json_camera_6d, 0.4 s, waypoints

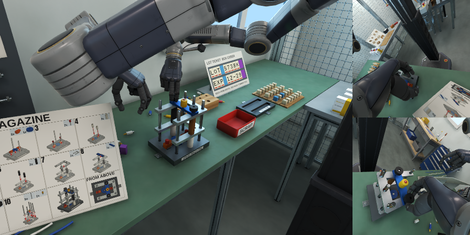R -6 -82 917, -5 86 51, -9 50 -86, 23, tips 13 28 124, 24 66 125, 6 65 125, -10 43 56, -22 41 51. L -130 -28 688, -5 85 52, -100 -8 5, 39, tips 15 -20 124, 24 -74 125, 6 -74 125, -10 -40 66, -22 -39 60. Base. Camera 608, 5 -85 -52
{"right": {"position": [-0.006, -0.082, 0.917], "rotation": [0.995, 0.091, -0.048, -0.088, 0.504, -0.860], "gripper": 0.023, "thumb": [0.013, 0.028, 0.124], "index": [0.024, 0.066, 0.125], "middle": [0.006, 0.065, 0.125], "ring": [-0.010, 0.043, 0.056], "little": [-0.022, 0.041, 0.051]}, "left": {"position": [-0.130, -0.028, 0.688], "rotation": [-0.083, 0.513, -0.854, -0.995, -0.085, 0.045], "gripper": 0.039, "thumb": [0.015, -0.020, 0.124], "index": [0.024, -0.074, 0.125], "middle": [0.006, -0.074, 0.125], "ring": [-0.010, -0.040, 0.066], "little": [-0.022, -0.039, 0.060]}, "base": [0.000, 0.000, 0.000]}

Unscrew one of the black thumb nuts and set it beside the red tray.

{"right": {"position": [-0.004, -0.082, 0.917], "rotation": [0.824, 0.322, -0.466, -0.564, 0.393, -0.726], "gripper": 0.031, "thumb": [0.014, 0.024, 0.124], "index": [0.024, 0.072, 0.125], "middle": [0.006, 0.071, 0.125], "ring": [-0.010, 0.043, 0.057], "little": [-0.022, 0.041, 0.052]}, "left": {"position": [-0.129, -0.029, 0.688], "rotation": [-0.083, 0.513, -0.854, -0.995, -0.085, 0.045], "gripper": 0.040, "thumb": [0.015, -0.020, 0.124], "index": [0.023, -0.074, 0.125], "middle": [0.006, -0.074, 0.125], "ring": [-0.010, -0.040, 0.066], "little": [-0.021, -0.039, 0.060]}, "base": [0.000, 0.000, 0.000]}
